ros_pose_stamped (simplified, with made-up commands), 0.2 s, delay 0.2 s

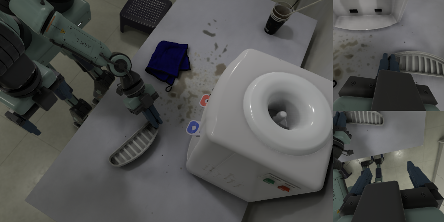R 328 -277 276, 0 0 -100, 0 -100 0, 94. L 506 -95 45, 71 -19 -68, -26 -97 -1, 7. Camera 637 -353 794, -15 38 -91, 86 50 7
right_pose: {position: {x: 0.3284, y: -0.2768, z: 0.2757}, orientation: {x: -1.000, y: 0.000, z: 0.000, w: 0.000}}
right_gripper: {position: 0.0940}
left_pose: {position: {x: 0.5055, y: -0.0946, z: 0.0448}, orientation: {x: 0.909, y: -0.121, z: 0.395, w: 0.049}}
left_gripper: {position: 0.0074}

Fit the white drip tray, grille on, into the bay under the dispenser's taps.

right_pose: {position: {x: 0.3285, y: -0.2767, z: 0.2755}, orientation: {x: -1.000, y: 0.000, z: 0.000, w: 0.000}}
left_pose: {position: {x: 0.5217, y: -0.1030, z: 0.0527}, orientation: {x: 0.873, y: -0.282, z: 0.380, w: 0.122}}
left_gripper: {position: 0.0000}
